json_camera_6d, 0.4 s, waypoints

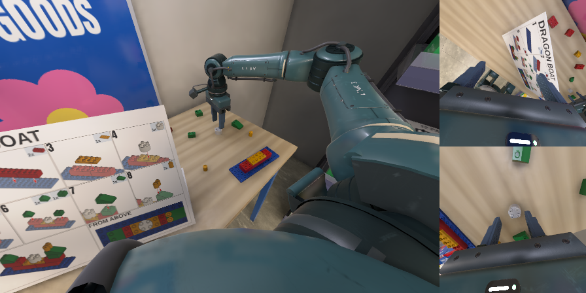R -7 -101 603, 1 71 70, -48 -61 63, 50. L -402 8 74, -1 72 70, 29 -67 69, 110. Base. Head -33 45. Camera 414, 0 -71 -70
{"right": {"position": [-0.007, -0.101, 0.603], "rotation": [-0.880, 0.343, -0.330, -0.475, -0.613, 0.631], "gripper": 0.050}, "left": {"position": [-0.402, 0.008, 0.074], "rotation": [-0.957, -0.206, 0.204, 0.290, -0.666, 0.687], "gripper": 0.110}, "base": [0.000, 0.000, 0.000], "head": [-0.572, 0.780]}

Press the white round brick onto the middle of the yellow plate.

{"right": {"position": [-0.012, -0.096, 0.618], "rotation": [-0.879, 0.344, -0.330, -0.476, -0.619, 0.625], "gripper": 0.050}, "left": {"position": [-0.401, 0.008, 0.074], "rotation": [-0.957, -0.206, 0.204, 0.290, -0.666, 0.687], "gripper": 0.110}, "base": [0.000, 0.000, 0.000], "head": [-0.570, 0.779]}
